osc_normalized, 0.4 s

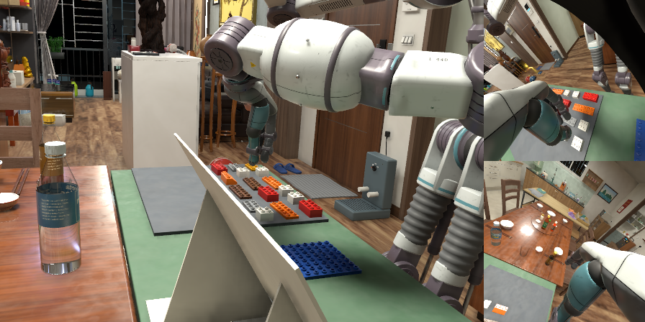R 639 -187 512, 0 -1 -100, 100 0 0, 119, tips 21 -14 152, 30 130 154, 6 130 155. L 559 136 163, 2 1 -100, 53 85 1, 11, tips 21 -42 154, 34 -74 154, 9 -74 155. Camera 779 1088 398, -19 -95 -25, -98 18 5

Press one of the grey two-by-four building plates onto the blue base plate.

[0.000, 0.000, 0.000, 0.000, 0.000, 0.000, -1.00, 0.000, 0.000, 0.000, 0.000, 0.000, 0.000, 0.000, 0.000, 0.000, -0.048, -0.253, -0.137, -0.004, 0.004, -0.656, 0.81, 0.000, 0.000, 0.000, 0.000, 0.000, 0.000, 0.000, 0.000, 0.000]
